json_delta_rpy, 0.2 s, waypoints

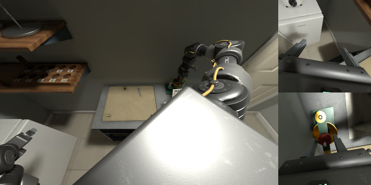R 330 -741 182, 0 0 -100, -77 64 0, 52. L 512 323 337, 69 21 -69, 29 -96 0, 110. Base. Head -41 54. Camera 106 -48 811, 45 -38 -81, -65 -76 0

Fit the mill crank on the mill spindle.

{"right": {"position": {"x": 3.8, "y": 7.1, "z": 21.7}, "rotation": {"roll": 0.0, "pitch": 0.0, "yaw": 0.5}}, "left": {"position": {"x": -0.1, "y": 0.1, "z": 0.0}}}
